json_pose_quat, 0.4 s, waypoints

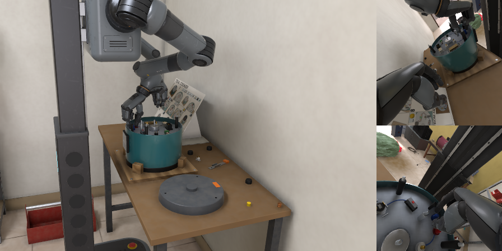R 149 99 185, 0 1 -100, -97 -26 -1, 7, tips 17 30 124, 25 63 125, 6 44 75, -13 40 67. L 331 330 203, 0 0 -100, -17 99 0, 22, tips 17 -28 123, 25 -66 124, 6 -66 124, -13 -41 67. Base. Camera -178 -1300 682, 37 87 -33, 93 -37 5
{"right": {"position": [0.149, 0.099, 0.185], "rotation": [0.004, -0.793, 0.609, 0.000], "gripper": 0.007, "thumb": [0.017, 0.030, 0.124], "index": [0.025, 0.063, 0.125], "middle": [0.006, 0.044, 0.075], "ring": [-0.013, 0.040, 0.067]}, "left": {"position": [0.331, 0.330, 0.203], "rotation": [0.000, -0.084, 0.996, 0.001], "gripper": 0.022, "thumb": [0.017, -0.028, 0.123], "index": [0.025, -0.066, 0.124], "middle": [0.006, -0.066, 0.124], "ring": [-0.013, -0.041, 0.067]}, "base": [0.000, 0.000, 0.000]}

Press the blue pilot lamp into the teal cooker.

{"right": {"position": [0.149, 0.099, 0.183], "gripper": 0.000, "thumb": [0.017, 0.036, 0.124], "index": [0.025, 0.058, 0.125], "ring": [-0.013, 0.040, 0.066]}}
